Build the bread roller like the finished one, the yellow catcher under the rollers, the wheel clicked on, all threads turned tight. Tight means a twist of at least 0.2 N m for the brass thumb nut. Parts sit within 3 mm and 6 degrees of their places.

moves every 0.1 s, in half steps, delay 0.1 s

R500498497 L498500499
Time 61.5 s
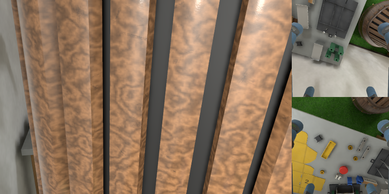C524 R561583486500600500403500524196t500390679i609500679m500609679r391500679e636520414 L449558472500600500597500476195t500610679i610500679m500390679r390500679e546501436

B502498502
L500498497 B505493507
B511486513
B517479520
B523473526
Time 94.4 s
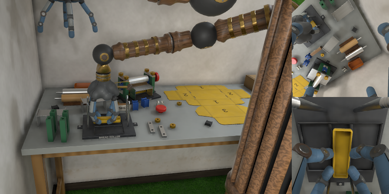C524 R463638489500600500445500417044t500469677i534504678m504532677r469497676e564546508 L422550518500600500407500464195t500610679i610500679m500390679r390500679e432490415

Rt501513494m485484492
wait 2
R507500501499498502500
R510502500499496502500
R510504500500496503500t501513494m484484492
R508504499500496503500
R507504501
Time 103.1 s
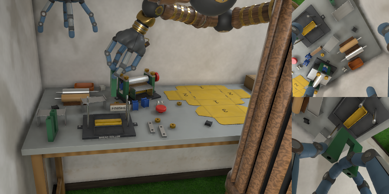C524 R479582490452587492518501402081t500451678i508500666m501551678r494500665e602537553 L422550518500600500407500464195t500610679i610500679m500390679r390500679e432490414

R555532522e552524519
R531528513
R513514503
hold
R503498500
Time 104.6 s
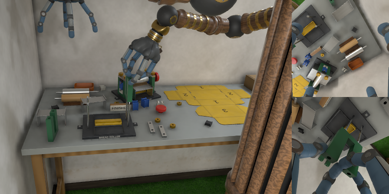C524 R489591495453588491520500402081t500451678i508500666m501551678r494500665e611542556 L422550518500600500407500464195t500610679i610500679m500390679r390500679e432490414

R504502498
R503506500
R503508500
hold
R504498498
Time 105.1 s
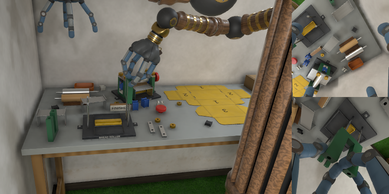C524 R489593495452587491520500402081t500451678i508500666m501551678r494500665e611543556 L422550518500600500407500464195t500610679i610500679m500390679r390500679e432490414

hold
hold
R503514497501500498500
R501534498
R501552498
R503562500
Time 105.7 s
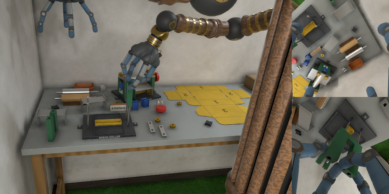C524 R489599495453588491520501402081t500451678i508500666m500551678r494500665e611547554 L422550518500600500407500464195t500610679i610500679m500390679r390500679e432490414

R504568498e506532487
R506568499e506528487
R506560499
R503552500
R504538498
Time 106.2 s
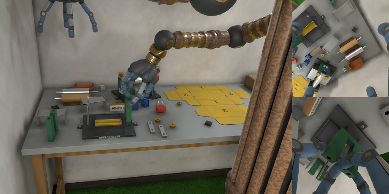C524 R489617495453588491520501402081t500451678i508500666m500551678r494500665e614555551 L422550518500600500407500464195t500610679i610500679m500390679r390500679e432490414

R504520498
R504508498
hold
hold
hold
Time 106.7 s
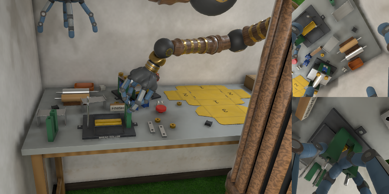C524 R489622495453588491520501402081t500451678i508500666m500551678r494500665e614557550 L422550518500600500407500464195t500610679i610500679m500390679r390500679e432490414

Rt500516495i496500497m500476492r504500497 L502508488500492500500t500494500i494500500m500506500r506500500
R503496500500502500500t500499500i499500500m500499500r501500500 L501524477500484500500t500489500i489500500m500511500r511500500
Ri501500500m500501500r499500500 L499542460500474500500t500489500i488500500m500512500r512500500
R503498497500500500500t500499500i501500500m500501500r498500500 L496556448500466500500t500491500i489500500m500511500r511500500
Rt500499500i502500500m500501500r498500500 L494570438500458500500t500494500i489500500m500511500r511500500e504538449
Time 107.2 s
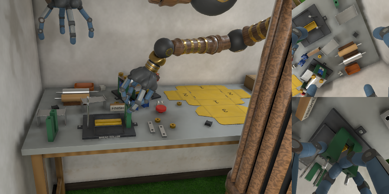C524 R489622495453588491519501402086t500448679i510500667m500553679r492500666e614557550 L421559511500600500415500447173t500597679i596500679m500404679r404500679e432496407

Rt500498500i503500500m500502500r497500500 L492578431500452500500t500495500i489500500m500511500r511500500e507540438
Rt500491500i520500507m500508500r480500507e498498499 L493580430500452500500t500494500i489500500m500511500r511500500e510546438
R503498500t500485500i536500510m500513500r463500511 L493580430500452500500t500493500i489500500m500511500r511500500e513550441
Ri541500510m500512500r457500511 L493582430500452500500t500492500i489500500m500511500r511500500e516550440
Rt500495500i531500506m500506500r467500506 L495580431500452500500t500492500i488500500m500512500r512500500e519550443
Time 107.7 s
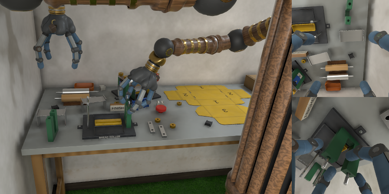C524 R489622495453588491519501402111t500434679i542500676m500565679r459500676e614557550 L418582492500600500448500415145t500586679i579500679m500421679r421500679e436508388

Rt500501500i518500502m500501500r481500502 L495580431500452500500t500491500i488500500m500512500r512500500e520548447
Rt500504500i509500501m500498500r491500501 L493580430500452500500t500491500i488500500m500512500r512500500
Rt500504500m500496500 L493582430499452502500t500491500i490500500m500510500r510500500
R503496500t500504500m500495500 L493580432499454502500t500491500i495500500m500505500r505500500
R503486500r499501500 L495576444500462500500t500490500i496500500m500504500r504500500
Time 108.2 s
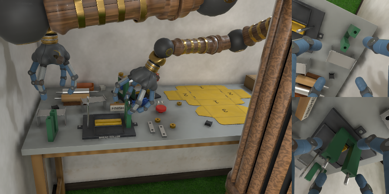C524 R489622495453588491519501402106t500437679i560500679m500563679r440499679e614557550 L416605473500600500491500400116t500572679i563500679m500437679r437500679e443522373

R503472500m500498500 L496570458500470500500t500499500i498500500m500502500r502500500e520540475
R503456500r499500500 L497554472499480502500t500496499i491500498m500509498r509500498
R503448500 L501534483499490502500t500497500i499500500m500501500r501500500
R501452498 L504514493500496500500t500495500
R503468497 L503502497t500499500i503500501m500497501r497500501
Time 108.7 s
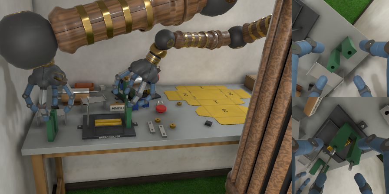C524 R489611495453588491519501402103t500439679i561500679m500562679r439500679e613552552 L415618466501600500509500400104t500564679i559500679m500441679r441500679e447529368

R501482498 Lt500497500i502500500m500498500r498500500
hold
R503498500
hold
L504498498
L503504497
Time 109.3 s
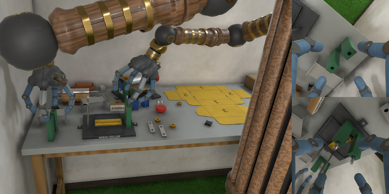C524 R489609495453588491519500402103t500439679i561500679m500561679r439500679e613552552 L415618466500600500509500400103t500562679i561500679m500439679r439500679e447529368

L501510498500500503500
L500516500
L501522498
L503526500
L503526500500500500500
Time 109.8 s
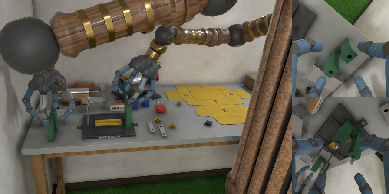C524 R489609495453588491519500402103t500439679i561500679m500562679r439500679e613552552 L415624466500600500509500400103t500562679i561500679m500439679r439500679e448532368

L504514498
hold
hold
hold
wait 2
R508484506503498497500t500505500i495500500m500494500r506500500 Lt500494500i494500500m500506500r506500500
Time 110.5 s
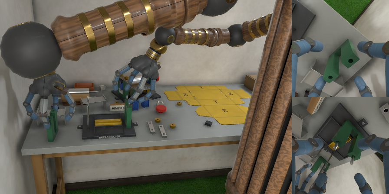C524 R489609495453588491519501402103t500439679i561500679m500562679r439500679e613552552 L415626466500600500509500400103t500562679i561500679m500439679r439500679e448534369

R516470518507494495500t500511500i489500500m500489500r511500500e494462516 Lt500489500i489500500m500511500r511500500
R534474541512486489500t500512500i488500500m500488500r512500500 Lt500488500i488500500m500512500r512500500
R550490562518478481500t500512500i488500500m500488500r512500500 L503498500t500488500i488500500m500512500r512500500
R561510576520474475500t500512500i488500500m500488500r512500500 Lt500498500i488500500m500500499r512500500
R567526586520472472500t500512500i488500500m500488500r512500500 Lt500501499i488500500m500499499r512500500
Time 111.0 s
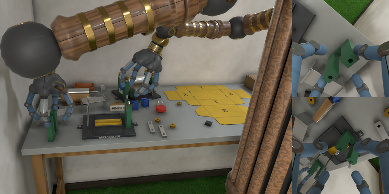C524 R498605506464593496532509406074t500454679i547500679m500547679r453500679e616539559 L415626466500600500509500400084t500551680i547500679m500448680r453500679e448533369

R568536587519470471500t500512500i488500500m500487500r512500500 Lt500496499i499500500m500504499r501500500
R568538587520468470500 Lt500484495i487500494m500521494r513500494
R568538584518468468500t500508497i489500496m500488496r512500496e504460514 Lt500472491i473500486m500536487r527500486
R567538586517470470500t500502500i498500500m500498500r502500500e501462511 Lt500465485i464500479m500546479r536500479
R567538586514470470500t500502500i497500499m500496499r503500499e501470508 Li476500486r524500486
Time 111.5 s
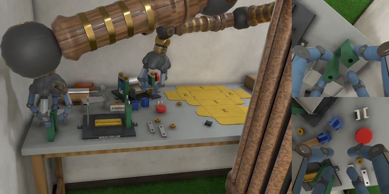C524 R516616530490599506561511421041t500470677i530500677m500530677r470500677e620529564 L415626466500600500509500400081t500549679i523500670m500448679r477500670e448533369

R565542582513470469500t500511495i483500492m500483492r516500492e495480503 Lt500466485i490500495m500548478r510500495
R556550570509474474500t500501501i500500501m500500501r500500501e491496498 Li501500503r499500503
R542558553507480479500t500502499i497500499m500497499r503500499e485508493 L503494500
R527552533506488487500t500509496i489500495m500488494r512500495 L504478501i499500501r501500501
R514536514504494493500t500497502i504500503m500505503r496500503 L510458503
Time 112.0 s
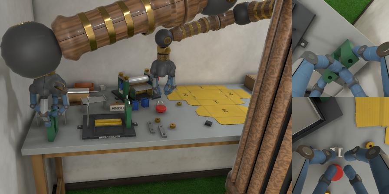C524 R531630550511598515579501439031t500474677i525500676m500524676r475500676e620528564 L415626466500600500509500400081t500549679i509500664m500448679r491500664e448533369

R507516504m500509504r492500504 L522430511500498500500e489466501
R504504498 L537410521500496500500e484458507
Rt500497501 L556402533500494500500e481462520
L571404543500492500500e479466529
L576406547500492500500e476464535
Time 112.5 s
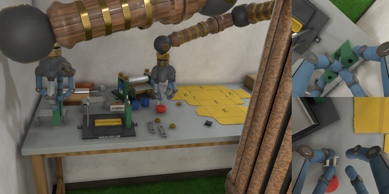C524 R532634551513598516580499440040t500470679i529500679m500530678r471500678e619529564 L424605472499600500512500401081t500548679i509500664m500448679r491500664e445523370

L578412546500492497500e476470542
L577430545500494497500e476480551
L574456543501494498500e481492549
L554488532501494498500e487504538
L532512518
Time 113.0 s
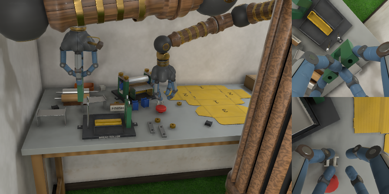C524 R532634551512598516580499440040t500470679i529500679m500530678r471500678e619529564 L444588484499600500519500402081t500548679i509500664m500448679r491500664e440518380

L515514507
hold
L504496498
hold
hold
